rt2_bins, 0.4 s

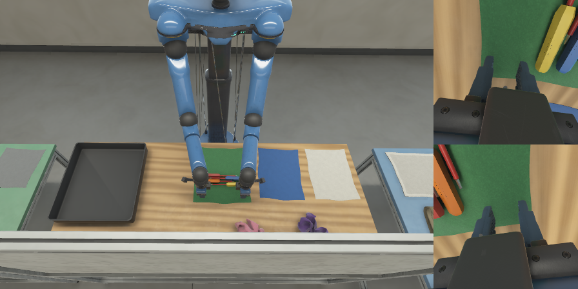R 616 -87 45, 0 1 -100, 100 -1 0, 36. L 618 133 45, -1 0 -100, -100 1 1, 36. Base. Camera 1092 -19 1278, -54 1 -84, 0 100 1

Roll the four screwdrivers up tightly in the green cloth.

0 143 126 110 128 128 128 156 143 132 110 128 128 128 158 128 128 128
